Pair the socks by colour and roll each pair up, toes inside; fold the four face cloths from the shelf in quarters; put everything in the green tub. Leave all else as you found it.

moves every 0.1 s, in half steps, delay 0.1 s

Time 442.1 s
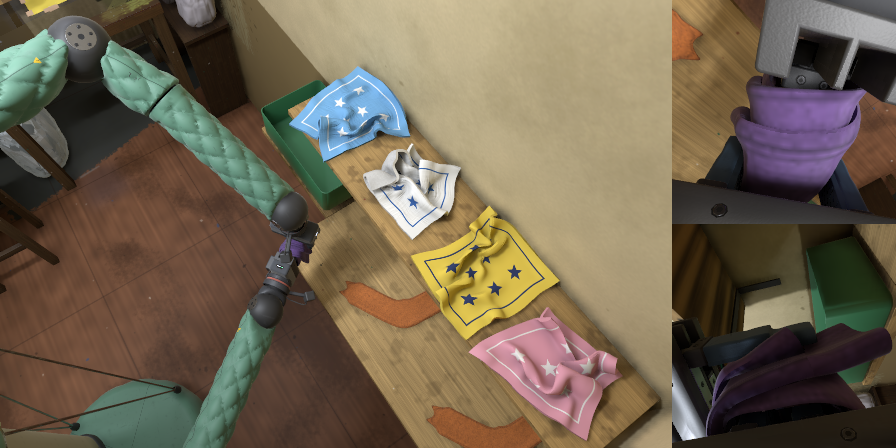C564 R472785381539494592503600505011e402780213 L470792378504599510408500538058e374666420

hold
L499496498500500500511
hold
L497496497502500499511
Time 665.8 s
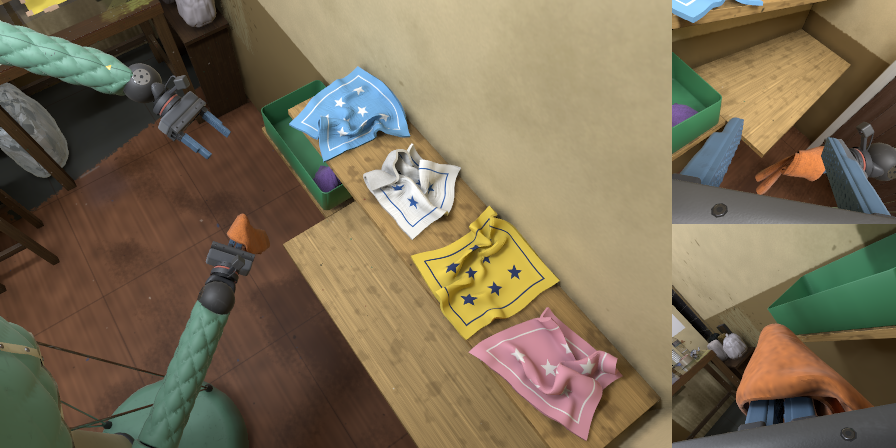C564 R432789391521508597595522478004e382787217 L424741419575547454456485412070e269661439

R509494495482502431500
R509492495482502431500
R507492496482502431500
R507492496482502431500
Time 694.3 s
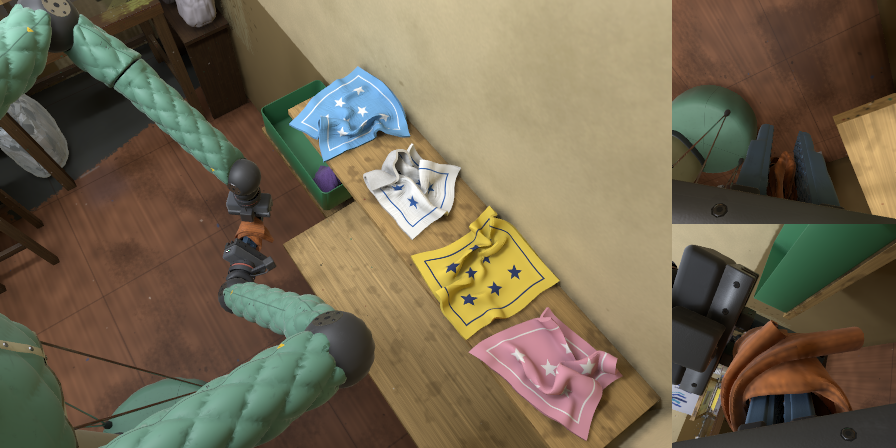C564 R437799394509520598564574479004e493692286 L436808397499599487600500491017e349672445

L499498496500500500496
L499498496
L499496496500500500496
hold
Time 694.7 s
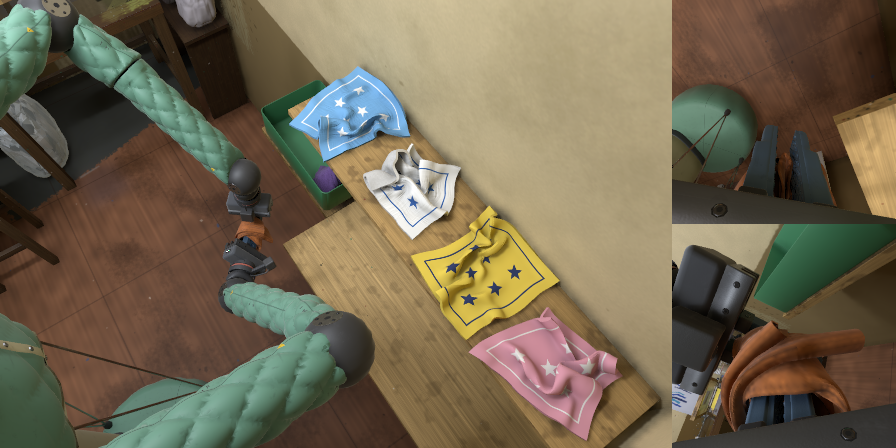C564 R437799394509520598564574479004e493692286 L436808397498599486600500491010e349672445

hold
hold
hold
hold
R500496497
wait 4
L499496498500500500497
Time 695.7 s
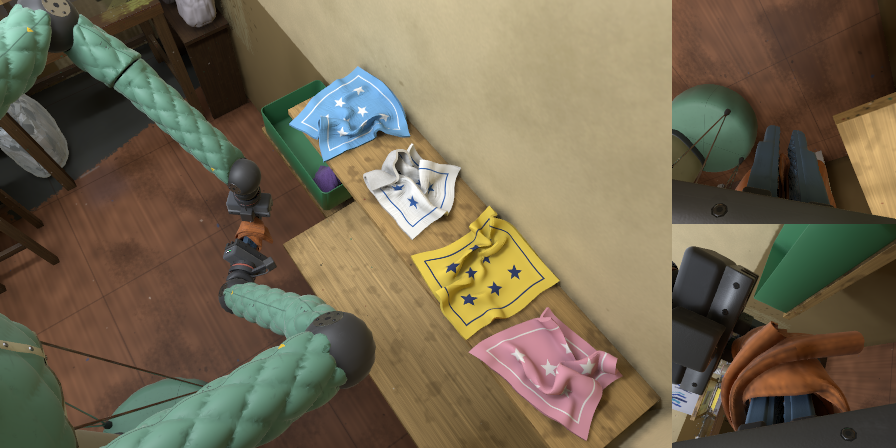C564 R437799394509520598564574479004e494692286 L436808397499599486600500491010e349672445

hold
L500498497500500500497
L499498496500500500497
hold
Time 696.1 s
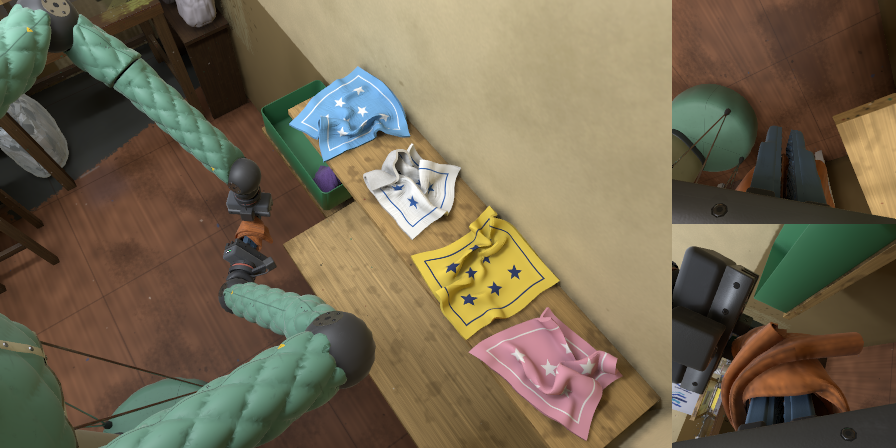C564 R437799394509520598564574479004e494692286 L436808397498599486600500491005e349672445

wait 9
R499496498500500500510
R499496498500500500504
R499496498500500500509
hold
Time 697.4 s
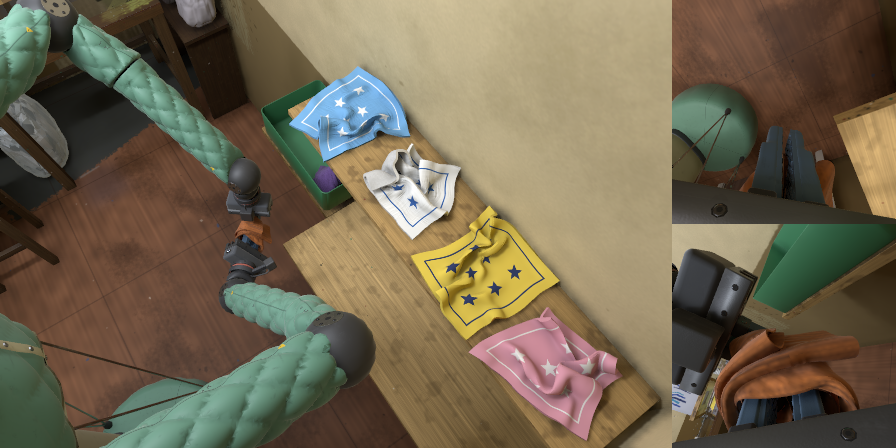C564 R437799394509520598564574479007e494692286 L436808397498599486600500491005e348672445

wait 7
L500498497
L500498500
L501498502
L501498504
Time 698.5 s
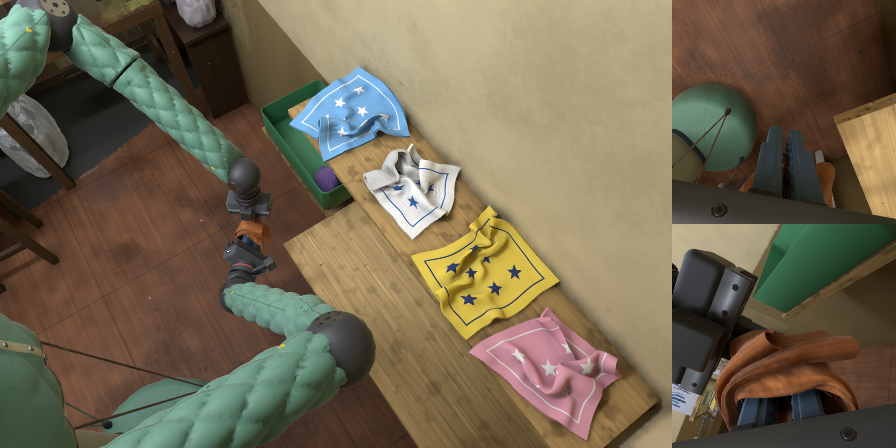C564 R438799394510520598564574479012e494692286 L436808398498599486600500491005e348672445

L501498504
L500498506
L500500506
L501500507
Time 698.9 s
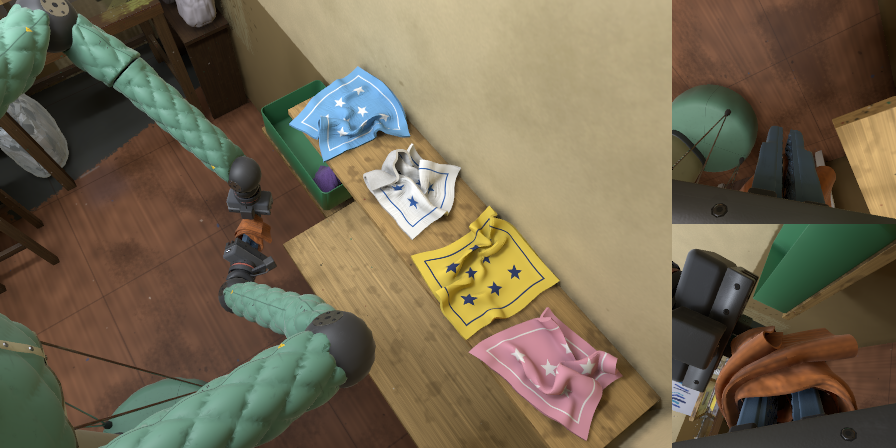C564 R437799394510520598564574479012e494692286 L436809399498599486600500491005e348672445

R497498497 L501500507
L501498507
L499498508
L499498508
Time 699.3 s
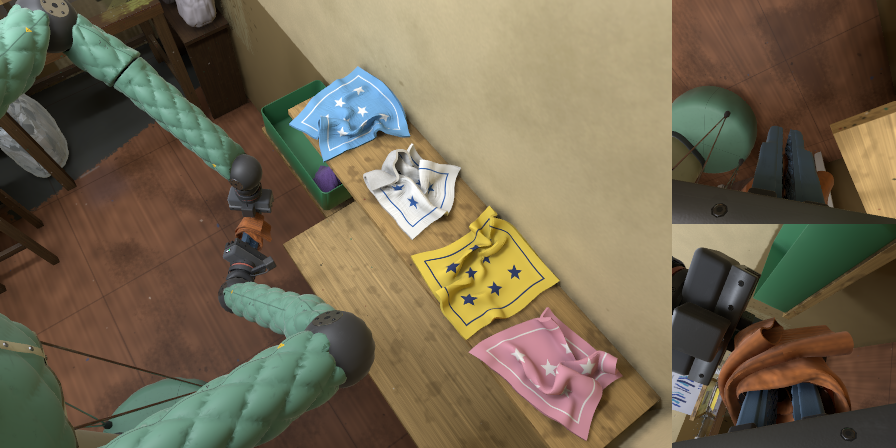C564 R437799394509520598564574479013e493692286 L437809401499599486600500491005e348673445

L500498506
L500498506
hold
L500498503
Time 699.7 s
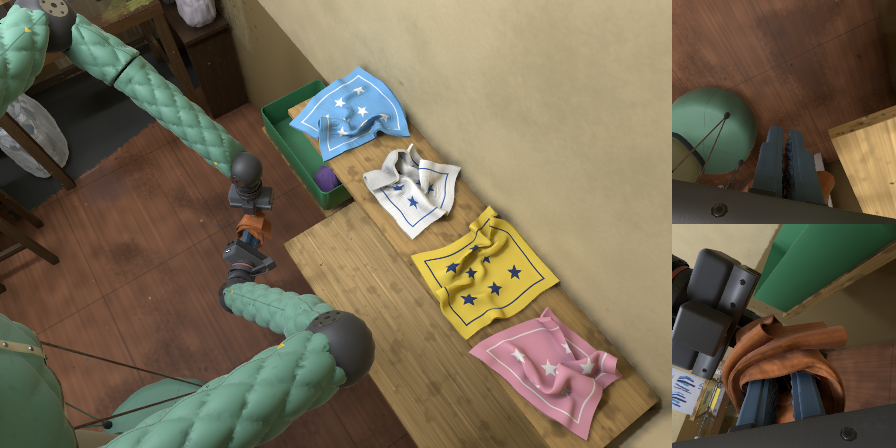C564 R437799394509520598564574479013e494692286 L437809403498599486600500491005e347673445

hold
L498498501
hold
hold
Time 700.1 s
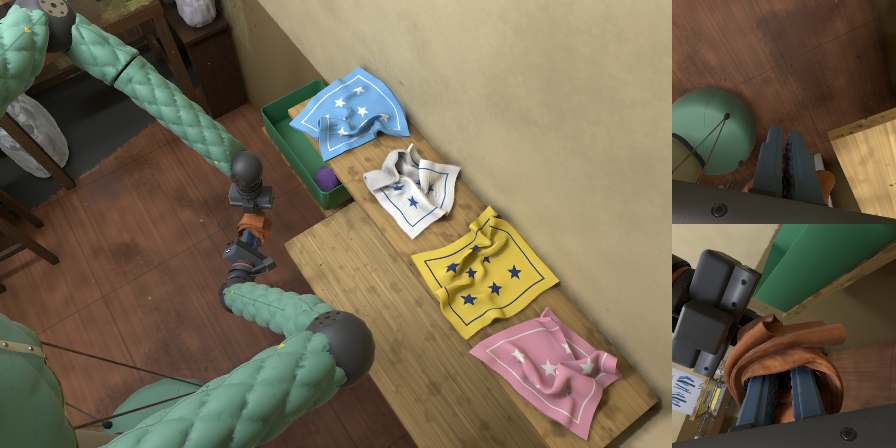C564 R437799394509520598564574479013e494692286 L437810404498599486600500491005e347673445

hold
R499496496500500500494
R499496496500500500494
R500496497502500499494
R499498498502500499495
hold
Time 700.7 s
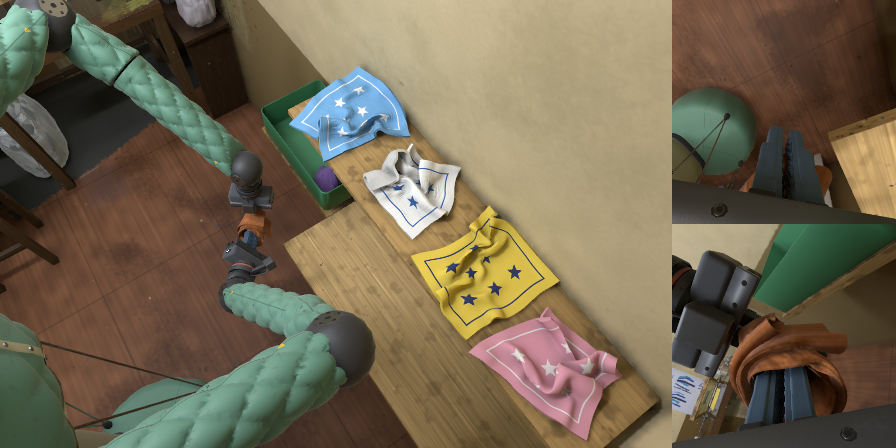C564 R437799394509520598564574479004e494692286 L437810404499599486600500491005e347673445

hold
hold
hold
hold
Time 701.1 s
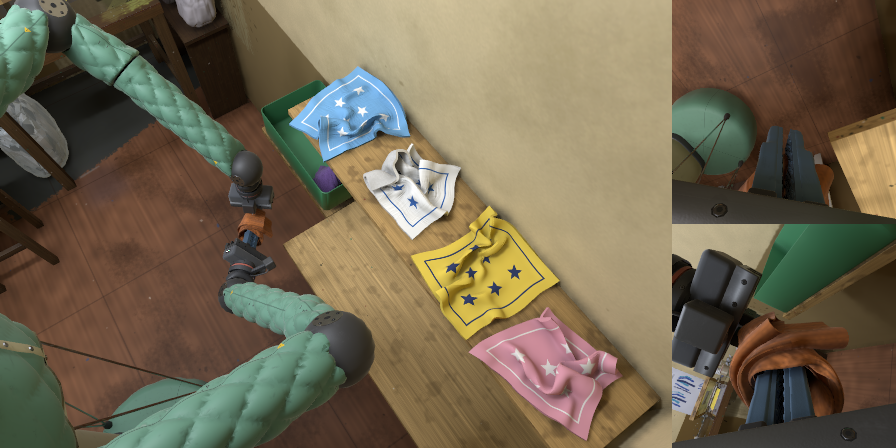C564 R437799394509519598564574479003e493692286 L437810404499599486600500491005e347673445

hold
hold
hold
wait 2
L500496497502500499510
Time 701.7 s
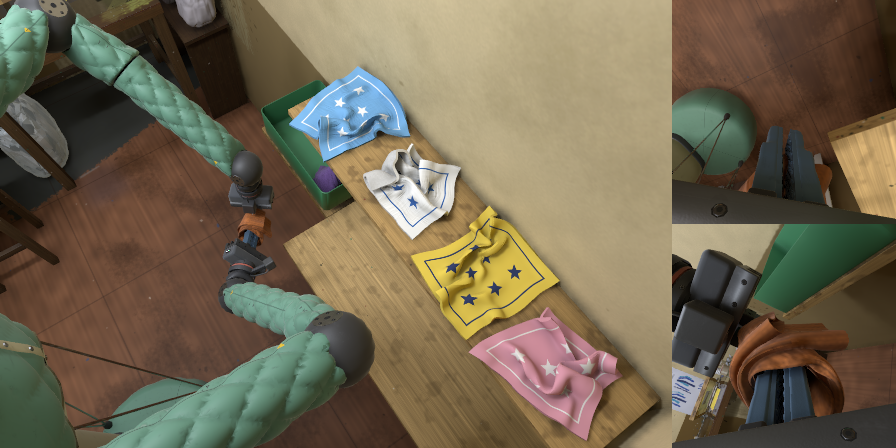C564 R437799394509519598564574479003e493692286 L437810404499599486600500491005e347673445

L500496497502500499504
L497496497500500500511
hold
hold
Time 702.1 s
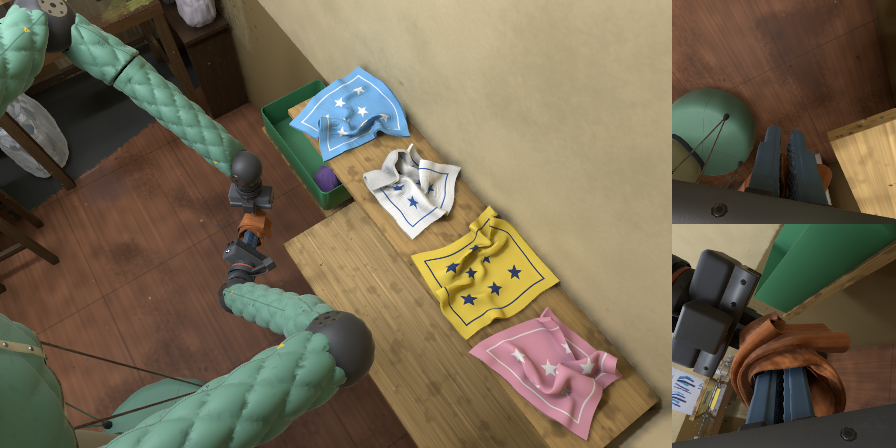C564 R437799394509519598564574479003e493692286 L437810404499599486600500491016e347673445

L500498497
L500498497501500502512
hold
L500496497500500500517
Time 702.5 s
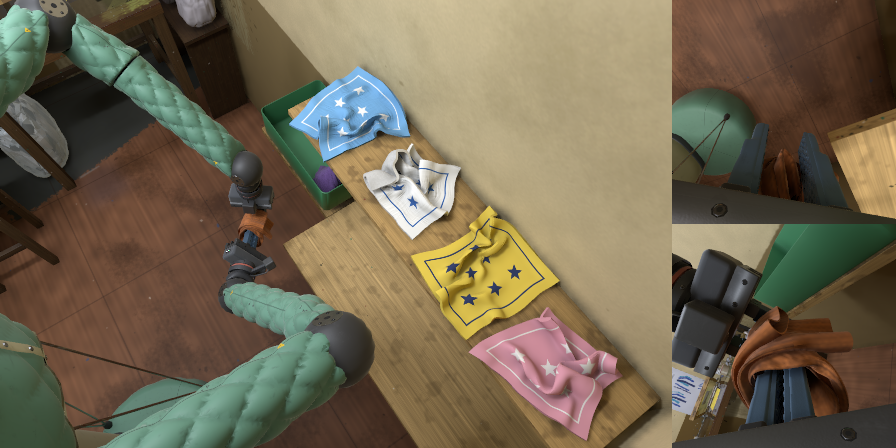C564 R437799394509520598564574479003e493692286 L437810404498599486600501491028e347673445

L500496497
L503496497500500500520
L505496496
L507496496502500499520
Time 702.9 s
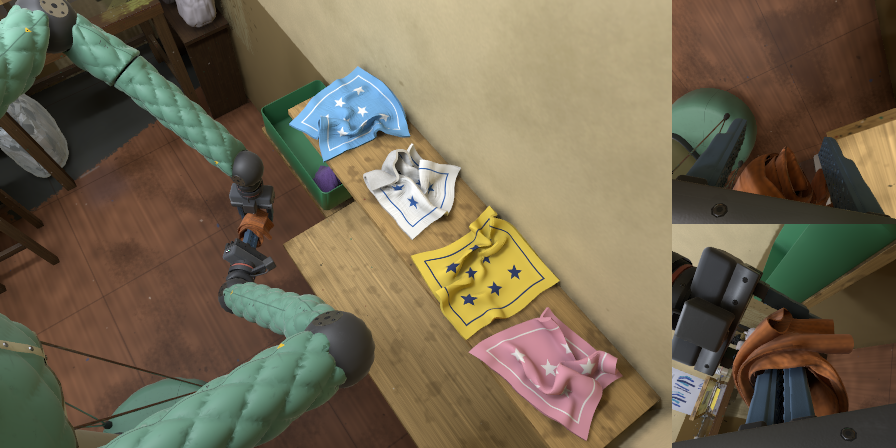C564 R437799394509520598564574479003e493692286 L437810404498599486600500491065e347673445

R500496497 L507496496
L507496496500500500520
L506498495
L506498495
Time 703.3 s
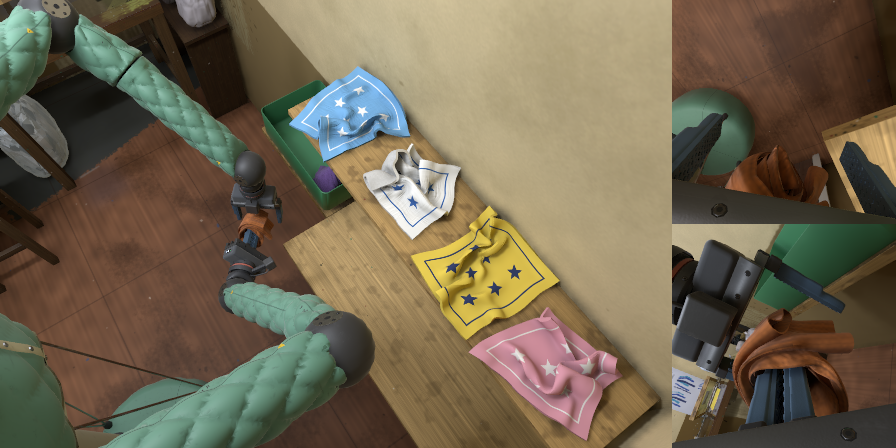C564 R437799394509520598564574479003e493692286 L439810403499599486600500491105e349673445

hold
hold
L499496498
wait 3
L499496493
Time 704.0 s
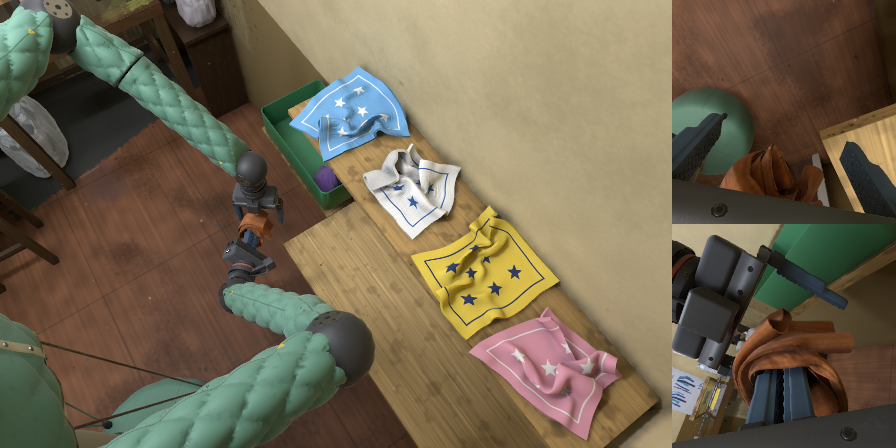C564 R437799394509520598564574479003e493692286 L440810403499599486600500491105e349673445

L499496490
L500496487
L498498483
L499498480
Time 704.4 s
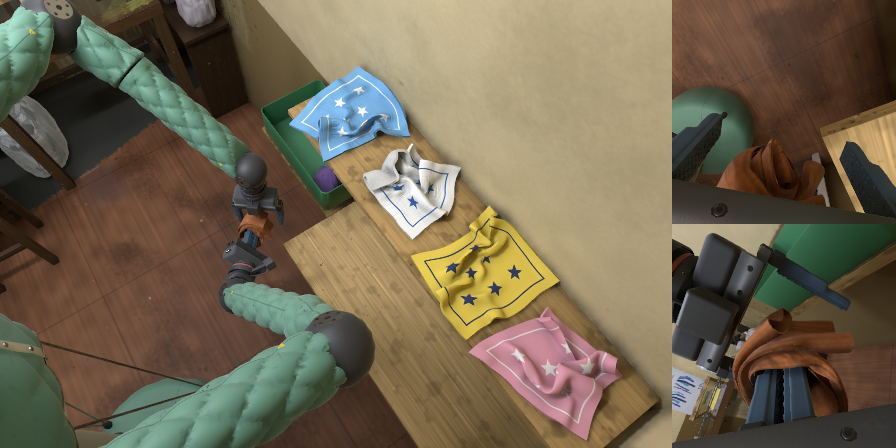C564 R437799394509520598564574479003e493692286 L440810401499599486600500491105e350674445

L497496479e517502496
L497496479
L499496480
L496498483
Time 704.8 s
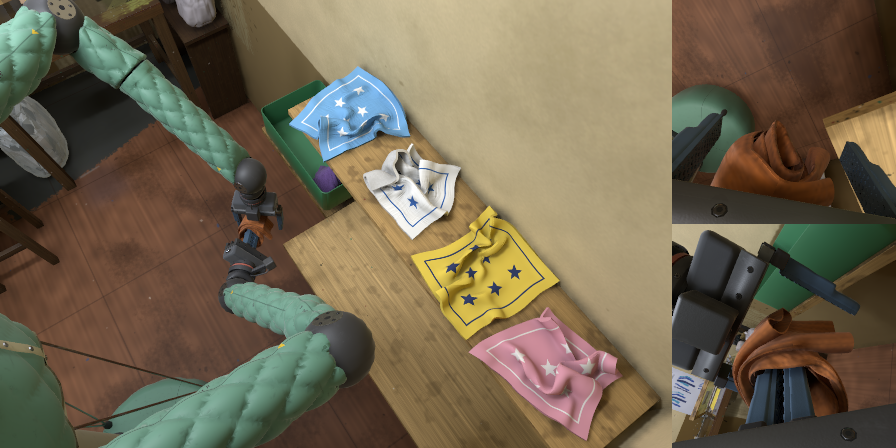C564 R437799394509519598564574479003e493692286 L440810398499599486600500491105e351673444

L497496487500500500495
L495496491
L495496494
L495498497500500500495
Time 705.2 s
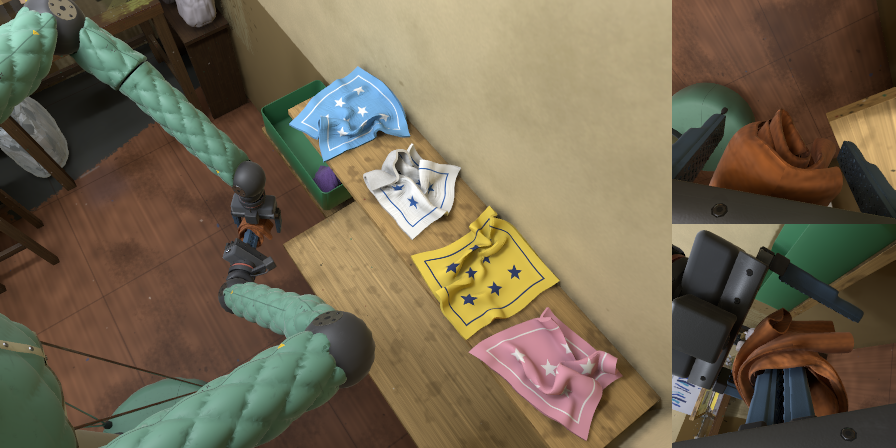C564 R437799394509520598564574479003e493692286 L439809396499599486600500491100e351673444

L493498498
L493496498501500502495
L494496500
L496496498502500499495
